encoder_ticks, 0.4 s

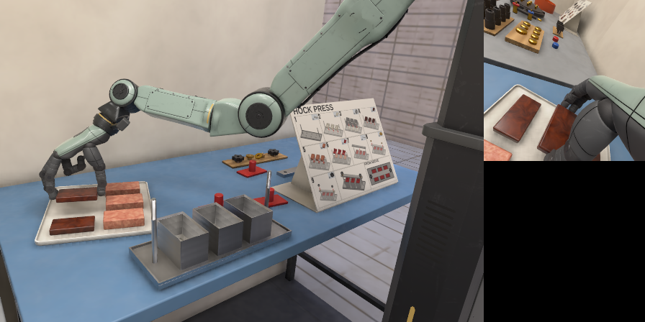R joints -40 33 63 27 -68 -34, 534 518 62, -11 6 -99, 31 95 2, 86, tips 20 2 149, 31 108 150, 8 108 150, -13 49 70. Torso joints 690. Base. Camera -344 662 448, 77 -55 -33, -56 -82 6
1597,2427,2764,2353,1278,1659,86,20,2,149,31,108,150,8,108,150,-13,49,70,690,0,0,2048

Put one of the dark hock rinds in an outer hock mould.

1564,2322,3010,2258,1199,1858,71,19,16,150,30,101,151,8,100,150,-13,52,67,690,0,0,2048
